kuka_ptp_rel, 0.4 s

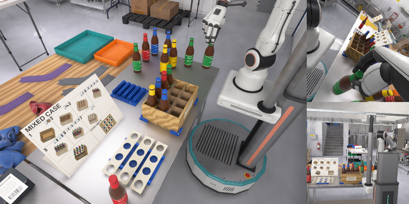R joints 43 -7 120 -5 109 -165, 346 -129 280, 0 0 -100, 16 99 0, 20, tips 22 48 175, 34 89 178, 8 89 177, -14 60 80, -31 59 73. Torso joints 521. Base. Camera 137 1034 859, 34 -61 -71, -88 -48 0

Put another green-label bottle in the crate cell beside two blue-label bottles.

PTP_REL {A1 -2.02, A2 -1.96, A3 0.04, A4 1.34, A5 -0.05, A6 3.78}
GRIP(4.9)
